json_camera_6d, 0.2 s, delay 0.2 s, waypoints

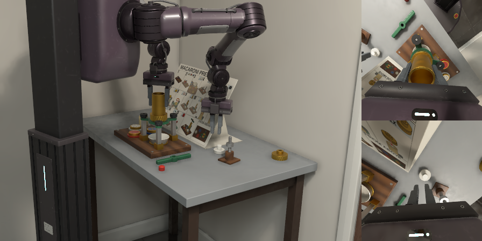R 134 38 1750, -2 96 29, 96 10 -28, 16. L -85 -67 1769, -1 96 29, -96 -9 25, 52. Base. Camera 630, 2 -96 -29
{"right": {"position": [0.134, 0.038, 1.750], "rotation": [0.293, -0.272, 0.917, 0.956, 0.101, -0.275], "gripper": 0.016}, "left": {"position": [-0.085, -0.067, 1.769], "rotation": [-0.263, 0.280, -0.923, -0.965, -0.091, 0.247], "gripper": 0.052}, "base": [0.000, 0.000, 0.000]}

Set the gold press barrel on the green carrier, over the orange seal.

{"right": {"position": [0.134, 0.038, 1.750], "rotation": [0.292, -0.274, 0.917, 0.956, 0.098, -0.275], "gripper": 0.016}, "left": {"position": [-0.086, -0.067, 1.768], "rotation": [-0.899, 0.109, -0.425, -0.438, -0.271, 0.857], "gripper": 0.043}, "base": [0.001, 0.000, 0.000]}
